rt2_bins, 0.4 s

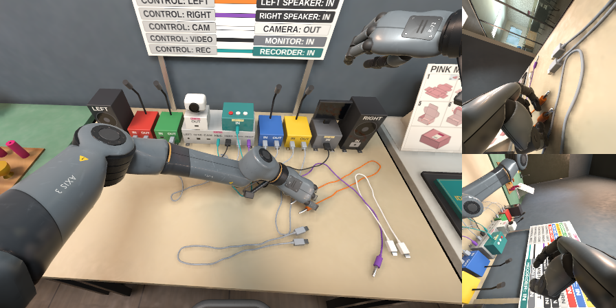R 553 -268 394, 73 -2 -69, 27 93 26, 11, tips 16 27 123, 25 65 125, 6 44 74, -13 41 67. L 447 -227 11, 33 -46 -83, 64 75 -16, 10, tips 17 -27 108, 26 -65 108, 6 -43 75, -13 -40 66. Base. Head 0 50. Camera 126 0 600, 64 0 -77, 0 -100 0

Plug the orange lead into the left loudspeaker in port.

0 128 128 128 128 128 128 227 128 128 128 128 128 128 128 128 128 128 128 128 128 128 123 128 127 129 246 128 124 128 128 132 128 128 128 128 128 128 128 128 128 128 128 128
